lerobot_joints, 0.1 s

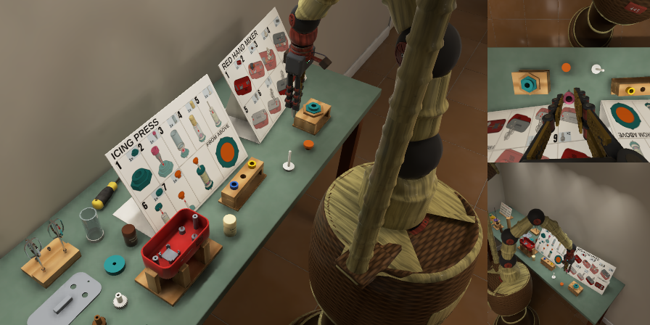R joints 17 9 31 104 2 36 -37, 505 -138 1037, 0 1 -100, -32 95 1, 23. Torso joints 327. Base. Camera -315 750 1960, 54 -45 -71, -63 -77 1
{"j1.pos": 16.9, "j2.pos": 9.3, "j3.pos": 30.6, "j4.pos": 103.7, "j5.pos": 1.6, "j6.pos": 36.3, "j7.pos": -37.2, "grip.pos": 18, "t1.pos": 327.4, "forward.pos": 0.0, "left.pos": 0.0, "turn_left.pos": 0.0}

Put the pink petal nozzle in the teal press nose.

{"j1.pos": 22.8, "j2.pos": 13.4, "j3.pos": 29.3, "j4.pos": 98.5, "j5.pos": 0.5, "j6.pos": 38.3, "j7.pos": -42.1, "grip.pos": 14, "t1.pos": 327.4, "forward.pos": 0.1, "left.pos": 0.1, "turn_left.pos": 0.0}
